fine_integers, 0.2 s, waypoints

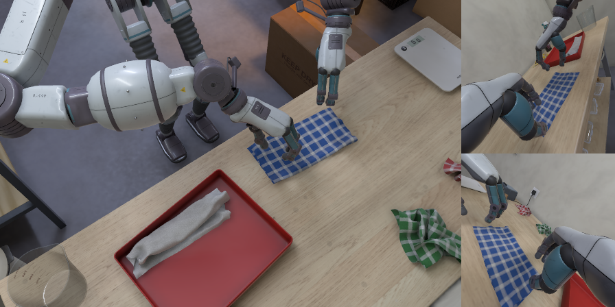R 712 -81 933, 20 10 -97, 85 47 23, 44, tips 21 26 153, 30 90 155, 6 90 154. L 650 131 934, 19 -11 -97, -74 63 -22, 44, tips 21 -26 153, 30 -90 155, 6 -90 155. Base. Camera 1067 -472 1790, -41 29 -87, 58 81 0
71206,-8144,93316,15325,25803,2885,4351,2146,2614,15325,2985,8987,15466,604,9022,15411,64957,13123,93375,-12681,27197,-2773,4373,2134,-2590,15313,2987,-8989,15459,575,-9018,15461,0,0,0

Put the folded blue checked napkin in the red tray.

73682,-7887,93802,13576,27243,2657,4374,2156,2586,15327,2984,8994,15464,605,9029,15407,64708,12246,93763,-11079,28399,-2646,4382,2151,-2604,15311,2985,-8995,15456,577,-9024,15457,8,-2,3
